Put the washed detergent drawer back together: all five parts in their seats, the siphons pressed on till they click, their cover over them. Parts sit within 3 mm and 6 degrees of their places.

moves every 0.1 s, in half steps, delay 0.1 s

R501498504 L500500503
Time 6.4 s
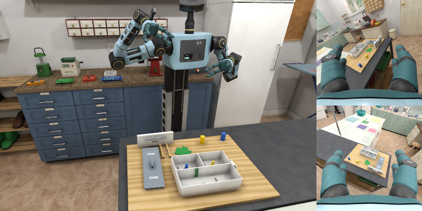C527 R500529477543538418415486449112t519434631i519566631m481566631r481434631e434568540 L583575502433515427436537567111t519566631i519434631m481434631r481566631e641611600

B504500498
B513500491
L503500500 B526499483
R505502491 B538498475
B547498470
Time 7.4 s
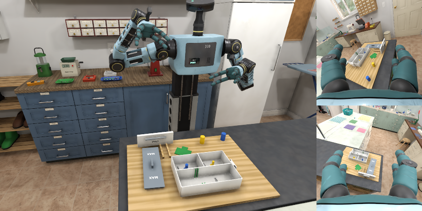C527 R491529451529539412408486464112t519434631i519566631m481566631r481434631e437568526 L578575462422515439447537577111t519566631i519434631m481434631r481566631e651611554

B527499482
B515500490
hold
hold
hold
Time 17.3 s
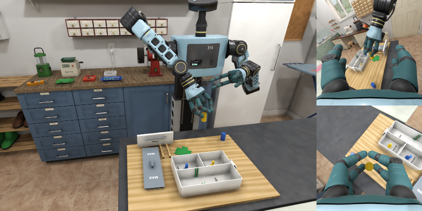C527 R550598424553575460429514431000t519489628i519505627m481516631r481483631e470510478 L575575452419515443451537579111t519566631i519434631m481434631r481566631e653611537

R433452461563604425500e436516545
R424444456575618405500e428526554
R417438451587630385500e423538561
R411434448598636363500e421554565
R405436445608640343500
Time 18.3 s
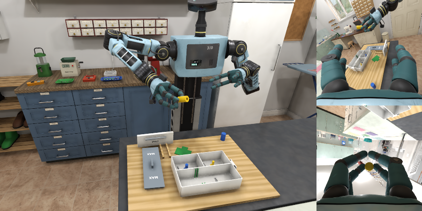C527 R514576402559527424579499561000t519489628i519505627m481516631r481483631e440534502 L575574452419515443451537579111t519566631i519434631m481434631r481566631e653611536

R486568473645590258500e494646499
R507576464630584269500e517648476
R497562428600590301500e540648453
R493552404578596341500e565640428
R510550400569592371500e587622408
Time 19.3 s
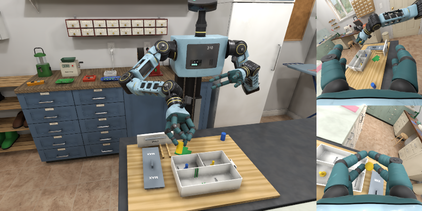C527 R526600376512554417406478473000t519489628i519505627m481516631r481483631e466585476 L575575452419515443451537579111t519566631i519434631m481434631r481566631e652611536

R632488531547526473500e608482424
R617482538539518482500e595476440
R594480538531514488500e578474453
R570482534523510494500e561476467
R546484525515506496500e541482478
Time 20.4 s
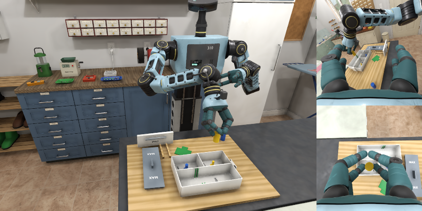C527 R553597385510577437401500485000t519489628i519505627m481516631r481483631e488579461 L575575452419515443451537579111t519566631i519434631m481434631r481566631e652611536

R498522501
R500544503
R498564504
R497578502
R497580502
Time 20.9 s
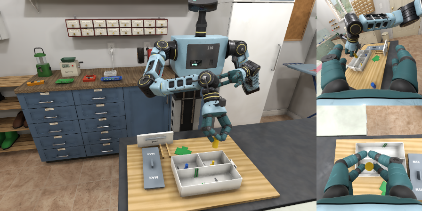C527 R553605385510577437401500485000t519489628i519505627m481516631r481483631e488582463 L575575452419515443451537579111t519566631i519434631m481434631r481566631e652611536

R497566502
R500546503
R500524503
hold
R500502503
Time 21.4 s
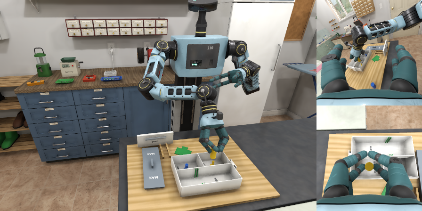C527 R553616385510577437401500485000t519489628i519505627m481516631r481483631e487587466 L575575452419515443451537579111t519566631i519434631m481434631r481566631e653611536

R500500503
hold
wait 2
R507500505e502494496
R513504507
R512508506
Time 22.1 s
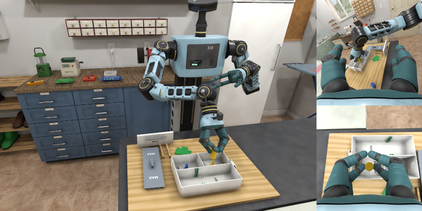C527 R554617385510577437401500485000t519489628i519505627m481516631r481483631e487587466 L575575452419515443451537579111t519566631i519434631m481434631r481566631e652611536

R507512505
R501516504
R500520503
R498520501
R498520501
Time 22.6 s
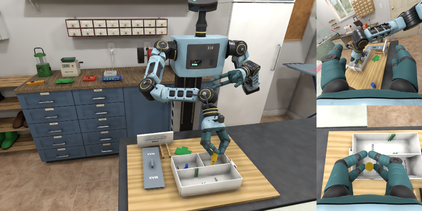C527 R555620386510577437401500485000t519489628i519505627m481516631r481483631e488588466 L575575452419515443451537579111t519566631i519434631m481434631r481566631e652611536

R500520503
R500522503
R500524503
R498524501
hold
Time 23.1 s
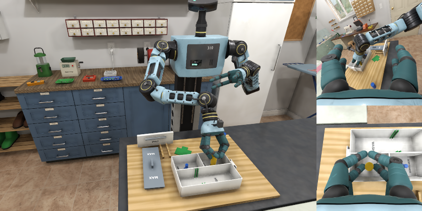C527 R555625386510577437401500485000t519489628i519505627m481516631r481483631e489589467 L575575452419515443451537579111t519566631i519434631m481434631r481566631e652611536

R500508503
hold
hold
hold
hold
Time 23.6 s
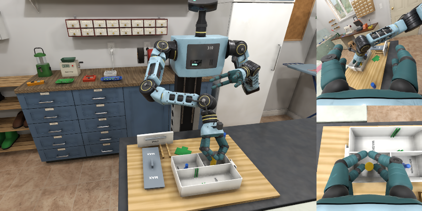C527 R555627386510577437401500485000t519489628i519505627m481516631r481484631e489590468 L575575452419515443451537579111t519566631i519434631m481434631r481566631e652611536

Rt500499500i500502500m500490496r500511496
Rt500495501i500507502m500496498r500504498
Rt500491503i500514504m500503500r500497500
Rt500491503i500515504m500505501r500495501
Ri500511503m500505501r500495501
hold
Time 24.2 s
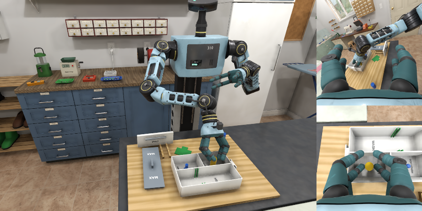C527 R555627386510577437401500485021t519480631i519518630m481520631r481481631e489590468 L575575452419515443451537579111t519566631i519434631m481434631r481566631e652611536

R498494501t500499500m500501500
R498488501
R498480501r500500499
R498474501r500501500
R498476501
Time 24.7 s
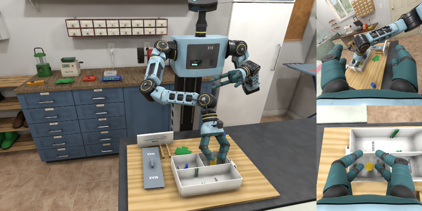C527 R555625386510577437401500485026t519479631i519521631m481521631r481478631e489590468 L575575452419515443451537579111t519566631i519434631m481434631r481566631e652611536

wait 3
Rr500499500
hold
Rt500505500i500495500m500495500r500506500
Rr500506500
R498496501t500505500i500495500m500495500
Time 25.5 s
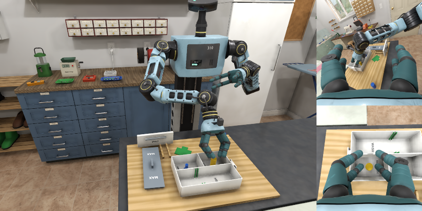C527 R555623386510577437401500485025t519479631i519521631m481521631r481479631e489589467 L575575452419515443451537579111t519566631i519434631m481434631r481566631e652611536

Rt500505500i500495500m500495500r500506500
R500498503t500505500i500495500m500495500r500506500
R500500503t500505500i500495500m500495500r500506500
R500502503t500505500i500495500m500495500r500506500
Rt500505500i500495500m500495500r500506500
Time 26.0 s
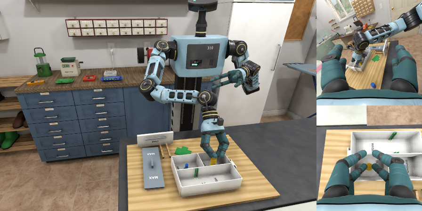C527 R555623386510577437401500485009t519488631i519513631m481513631r481488631e489589467 L575575452419515443451537579111t519566631i519434631m481434631r481566631e652611536

R500502503498498501500t500505500i500495500m500495500r500506500
R500502503t500505500i500495500m500495500
R498506501t500502499i500498499m500498499r500502499
R498508501t500511494i500483491m500483491r500518490
R498512501t500524484i500465474m500465474r500536473
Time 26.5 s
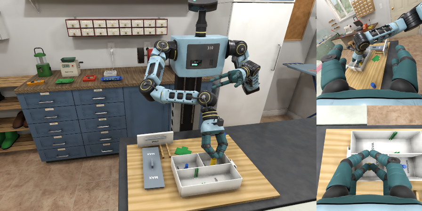C527 R555623386510576436401499484000t519494631i519508632m481508632r481494632e488589467 L575575452419515443451537579111t519566631i519434631m481434631r481566631e652611536

R500514503t500528480i500460466m500460466r500540465
R500520503t500521486i500468476m500467476r500533475
R498524501t500515491i500476484m500475484r500524483
R498530501t500508496i500485491m500484491r500515491e501502502
R496534501t500501499i500494497m500494497r500505497
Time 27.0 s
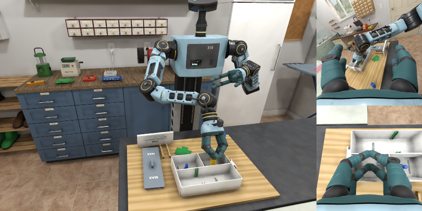C527 R555624386510576435401500484000t519496629i519506630m481506630r481497630e489590468 L575574453419514443451537579111t519566631i519434631m481434631r481566631e652611536

R496536501t500499500i500499499m500499499r500501499
R497536502t500499500i500499499m500499500r500500499
R497536502m500500501
Rm500500501r500499501
Rm500501501r500499501
Rm500502501
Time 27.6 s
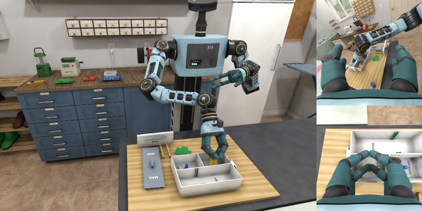C527 R555625385510575435401499484000t519493630i519507630m481507628r481496628e489589467 L575574453419514443451538579111t519566631i519434631m481434631r481566631e652611536

Rr500498501
R495524504t500499500i500499500m500504502r500495502
R495504504t500492501i500507501m500512503r500486503
R495494504t500484501i500516501m500521504r500477504
R497492502t500483501i500517501m500524504r500474504
Rt500489500m500518502r500476504
R500494503i500506500m500507500r500490501
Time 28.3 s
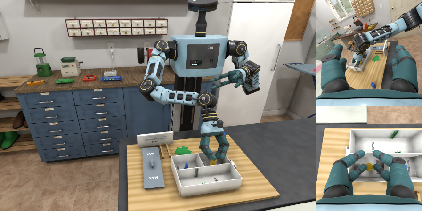C527 R555625385510577437401499484023t519480631i519519631m481522631r481481630e488589467 L575575452419515443451537579111t519566631i519434631m481434631r481566631e652611536

R499502506i500502500m500500499r500499500
R500514503t500501500m500497500r500503500
R500520503r500504500
R498522501i500499500m500497500
R500518503m500498500r500502500
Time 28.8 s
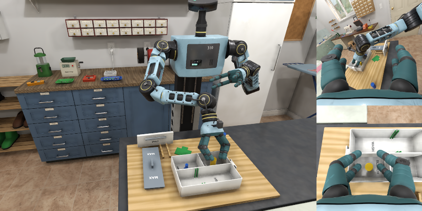C527 R555626386510576436401499484032t519476631i519524631m481527631r481473631e489590468 L575574452419515443451537579111t519566631i519434631m481434631r481566631e652611536

Rm500498500r500502500
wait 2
Rm500499500r500501500
hold
Rt500504500i500495500m500495500r500505500
Rr500505500
